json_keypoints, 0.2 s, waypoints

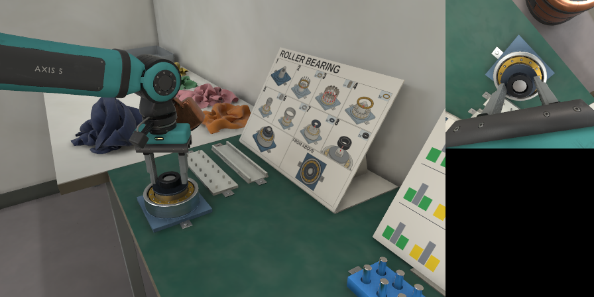R 642 -152 78, 0 0 -100, -51 86 0, 58. Camera 194 -679 486, 69 57 -45, 61 -79 -6
{"arm": {"points": [641.9, -151.9, 198.0, 662.1, -185.5, 78.1, 622.0, -118.3, 78.0]}}

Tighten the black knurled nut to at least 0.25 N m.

{"arm": {"points": [641.7, -151.9, 198.3, 678.1, -166.2, 78.3, 605.4, -137.4, 78.3]}}
